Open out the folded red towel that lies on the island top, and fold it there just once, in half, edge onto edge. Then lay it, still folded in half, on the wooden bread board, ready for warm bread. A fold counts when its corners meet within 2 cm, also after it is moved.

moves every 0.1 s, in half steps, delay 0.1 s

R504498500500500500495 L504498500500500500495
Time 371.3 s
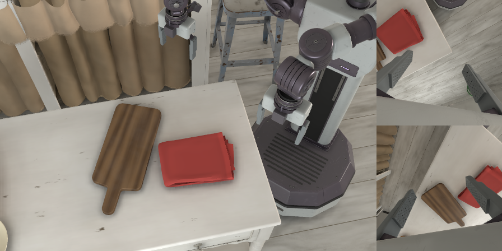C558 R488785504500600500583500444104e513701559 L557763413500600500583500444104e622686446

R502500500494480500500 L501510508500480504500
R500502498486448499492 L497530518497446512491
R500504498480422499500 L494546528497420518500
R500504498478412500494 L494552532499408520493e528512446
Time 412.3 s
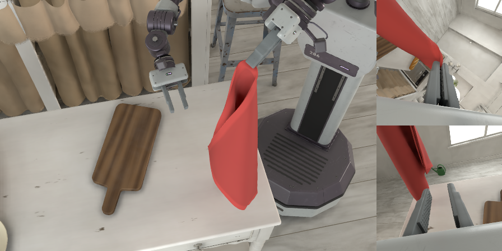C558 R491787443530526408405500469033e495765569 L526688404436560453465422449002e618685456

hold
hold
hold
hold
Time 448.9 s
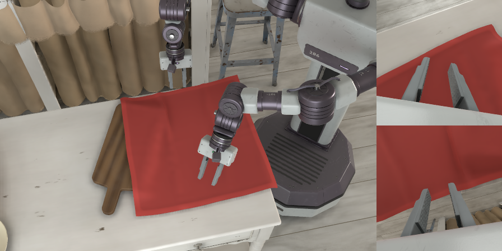C558 R488836502503595469401500489037e500761581 L509835404472578443410500544038e585761433

Le497542508
L504502498498498502500
hold
R504498500
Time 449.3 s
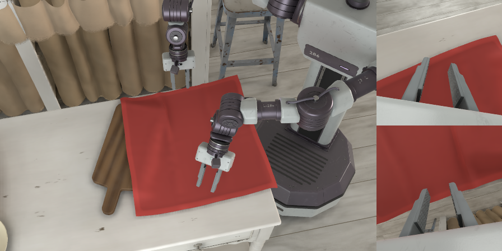C558 R489837501503595469401500489039e500761581 L509836402474577441408500540038e585766434

hold
hold
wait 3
R500498500
hold
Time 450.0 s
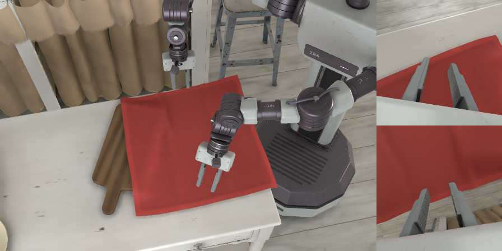C558 R490837501503595469401500489039e500761581 L509836402474576441408500540038e585767433

hold
hold
R504516498500498500500 L508514499
R506534496500496500500 L510530495
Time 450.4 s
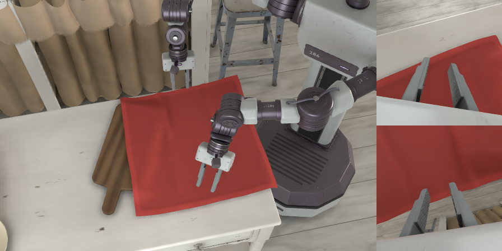C558 R489837501503595469401500489039e500761581 L509836402474576441409500540038e585767433

R508552497500496500500 L511548493
R506556496500496502500 L506550494
R506548498 L506548498
R504536500 L504536500
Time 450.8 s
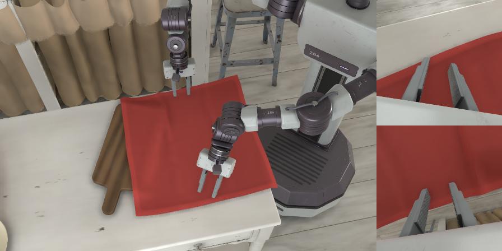C558 R490847500504595470401500486039e499761579 L510846401474577441408500540038e586772433

R504518500 L504520500
R502506500
R502500500500500500497 L504500502
hold
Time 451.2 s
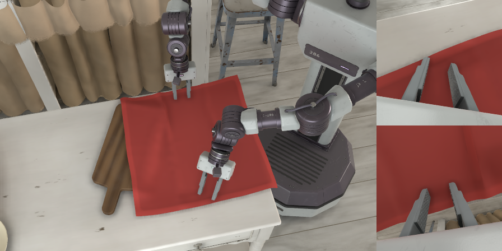C558 R490850500504595469401499486039e499761578 L510849401474576441408500540038e586775434

R502500500500500500490
R502500502500500500504
R504500502500500500507
hold
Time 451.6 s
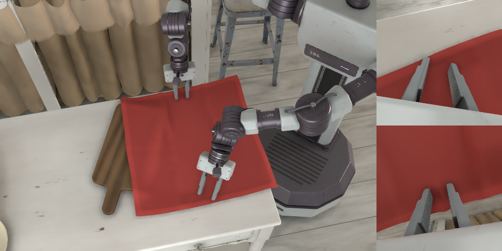C558 R490851500504595469401500486033e499761578 L510849401474576441408500540038e586775434

hold
R502500500
hold
R502502500 L504502502
R502504500500500500490 L504504502500500500490
R502504500500500500490 L504504502500500500490
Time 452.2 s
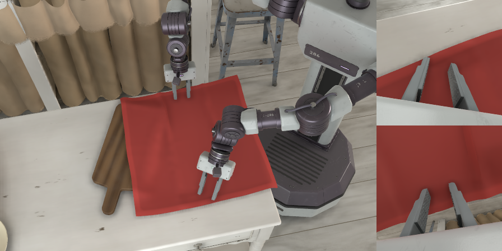C558 R490851500504595469401500486038e499761578 L510849401474576441408500540037e586775434

R502504500500500500490 L504504502502500500490
R502502500500500500490 L504502500502500500490
R504500500500500500490 L504500500502500500490
R504500502500500500490 L504500500500500500490
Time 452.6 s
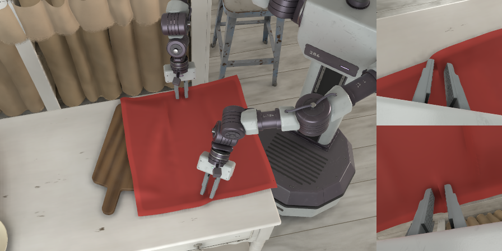C558 R490851500504595469401500486019e499761578 L510850401474576441409500540018e586775434

R502498502500500500492 L504498500500500500492
R502498500500500500494 L504498500500500500494
hold
hold
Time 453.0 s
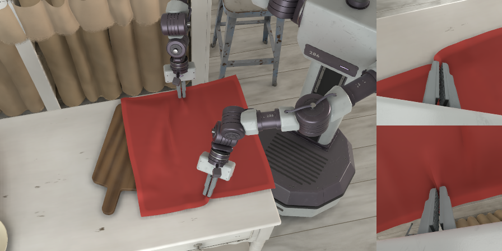C558 R490851500504595469401500486005e499761578 L510850401474577441409500540004e586775434

hold
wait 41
R510474501502500496500 L506474500498502500500
R518448499503500492500 L510448497498502502500
R526416496503500488500 L514416495496504502500
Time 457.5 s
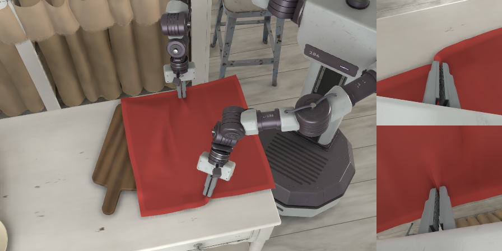C558 R491850500505595470401501486005e499761578 L510849401474576441409500541004e586774433

R534400496503500486500 L517400493496504504500
R538390495505500484500 L517388493494504504500
R540392495507500482500 L519390491494504502500e511434481
R538412495509500487500 L519408491496504502500e509434483
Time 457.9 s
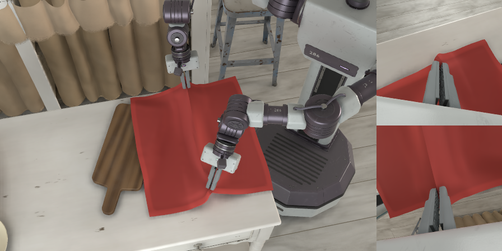C558 R496833499513595471401509486005e499759578 L512831399470574440410499543004e589765426

R536434495509500489500e488472473 L517432491496504502500e511442487
R536450495509502493500e492466475 L517450493e513454491
R537452493509502493500e492454477 L517452493498504502500e511454489
R553448492513504493500e492444467 L525446490498506502500e523442480
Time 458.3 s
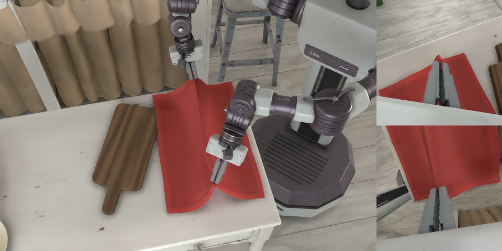C558 R503819498520595476402518488005e496754573 L515817398468572438411499546004e592753422

R575438489519504491500e489426451 L535436484496508504500e536430472
R595434485523506492500 L546432479494508506500e546422469
R604438481526506494500 L552438478496510506500e552422470
R606442481528506494500 L550440477496510504500e558422474
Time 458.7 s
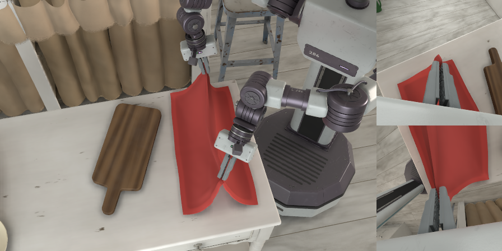C558 R515808496524596486403523493005e495741565 L520806395463569438413499550004e599740417

R608444482528506494500 L548440477496512504500e560420480
R608444482528506494500 L548440477494510506500e563422484
R608444482528508494500 L550442479494510506500e566440481
R606444481526506494500 L550444479496510504500e566458477
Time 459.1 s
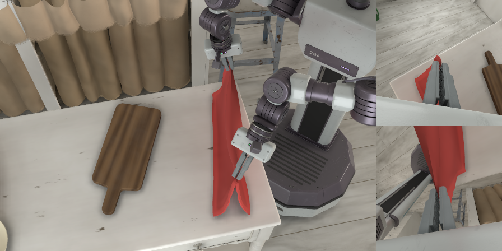C558 R534798492526596503404526502005e496723548 L529795390457566439417498556004e611725412

R600448481524506496500 L546446479496510504500e566470475
R585454484520504495500e524462421 L537452483496508504500
R567464489516504495500 L529464488496506504500
R543478493510502497500 L519478493
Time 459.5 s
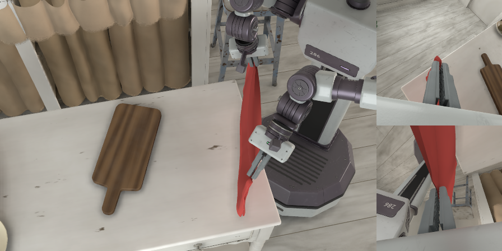C558 R552788489528594518404526511005e502710532 L538784386451563439421497561004e623717408

R520490497
hold
hold
R504498500500502498500
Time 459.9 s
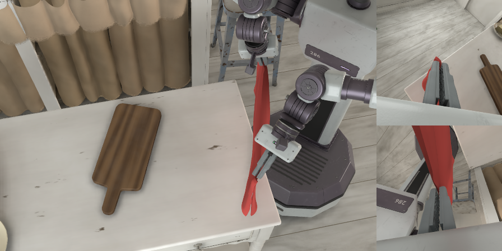C558 R557785488529593522405527513005e503708527 L540782385450562439422497562004e627716407

hold
hold
hold
hold
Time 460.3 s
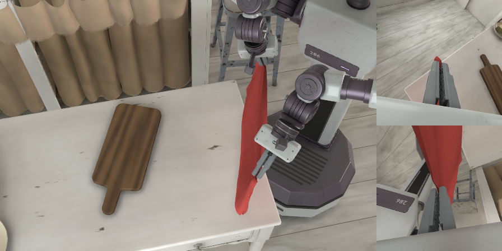C558 R557785488530593522405528514005e503709527 L540782385450562439422497562004e627716407

hold
hold
hold
hold
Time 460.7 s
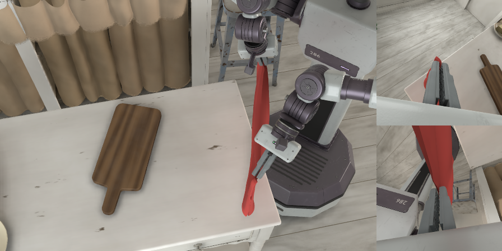C558 R557785488530593522405528514005e503709527 L540782385450562439422497562004e627716407

hold
hold
hold
hold
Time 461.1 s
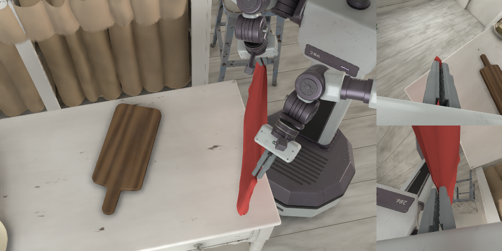C558 R557785488530593522405528514005e503709527 L539782385450562439422497562004e627716407

hold
hold
hold
hold
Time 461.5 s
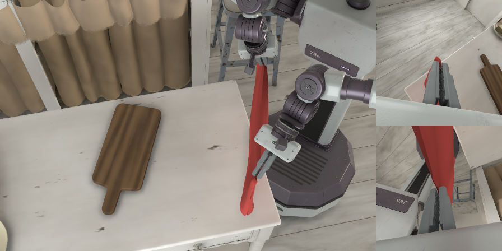C558 R557785488530593522405528514005e503709527 L540782385450562439422497562004e627716407

hold
hold
hold
hold
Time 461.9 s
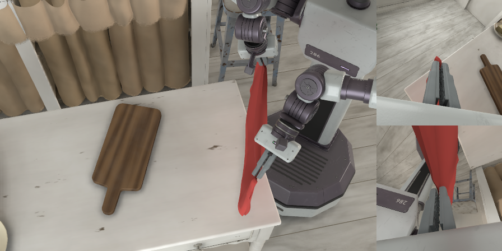C558 R557785488530593522405528514005e503709527 L539782385450562439422497562004e627716407

R496522502496500500500 L496520502500504500500
R486546503492500499500 L486546503
R464568503486502501500 L464568505498508502500
R444572504480504503500 L441572510498510504500
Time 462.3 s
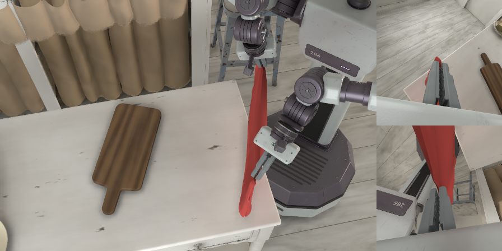C558 R556789488530593520405528513005e501711528 L538786385449562440423497563004e625718406

R427572507474504506500 L427572513496512504500
R423568509474504506500e471568576 L423568515496512504500
R423566509473504508500e476570579 L423566515496514504500
R423566507473504508500e482574579 L425566513498514504500
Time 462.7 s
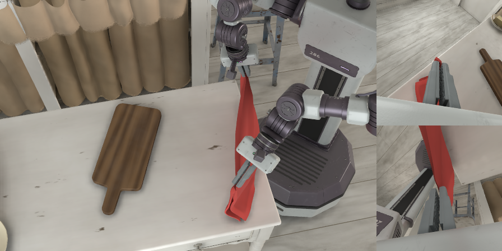C558 R543803489529596505405528511005e494724539 L525800387444560443427497568004e616730406

R425566505475504510500 L427566511498514504500
R425566505479504511500 L427566513498514504500
R429566507481504513500 L429566513498514504500e456560523
R429566507483504513500 L431566511498514504500e458560527
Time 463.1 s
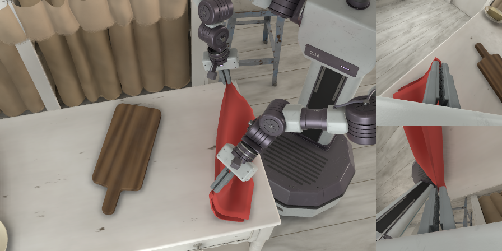C558 R529816490524596489404525509005e492738554 L510813389438558447433497574004e607742408

R431564507485504515500 L433564511498514504500e458562531
R431564505485504515500 L435562513498514504500
R433564505487504517500 L435562513498514506500e464580532
R435562505487504515500 L437560512498514506500e472594532
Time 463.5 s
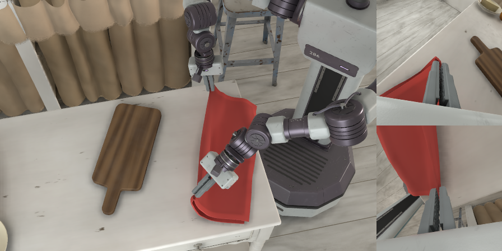C558 R515830492516596479402518509005e493750564 L497827391433556451440497580004e599754414

R441556506491506515500 L445556510498514506500e476594532
R445550506493506516500 L449550508498514506500e475584540
R451544507495506516500 L455544509498514506500e477578544
R458540505495506514500 L459538509498512506500e478578551
